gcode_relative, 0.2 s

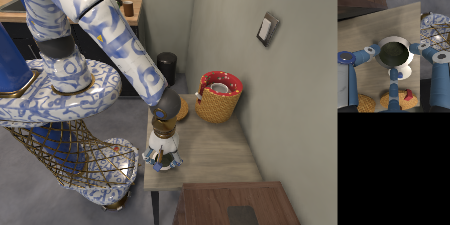R 421 -275 66, 1 0 -100, -76 65 -1, 60, tips 0 -36 147, 35 20 147, -32 19 147. Base. Camera 412 -557 591, 4 68 -73, 100 -2 4

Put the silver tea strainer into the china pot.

G91 G1 X0.2 Y0.0 Z3.7 A0.0 B0.0 C0.0 S44.7
